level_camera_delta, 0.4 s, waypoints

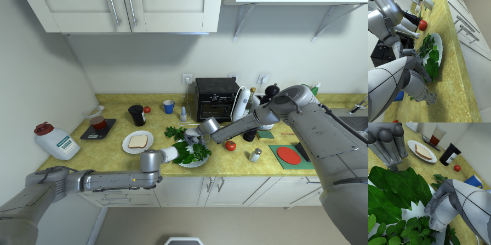R 36 643 514, 0 100 0, -87 0 50, 0, tips 22 47 87, 20 42 130, 7 47 80, -11 44 71. L -85 625 395, -24 88 40, -85 0 -52, 20, tips 14 -23 135, 17 -72 135, 7 -46 80, -11 -43 71. Base. Head 0 41. Camera 655, 0 66 75, 100 0 0

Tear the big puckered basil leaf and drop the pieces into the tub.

R500501500500500500500t500499500i499503501m500500500r500500500 L500503501500499500504t500497499i499487502m500500500r500500500 B500500500
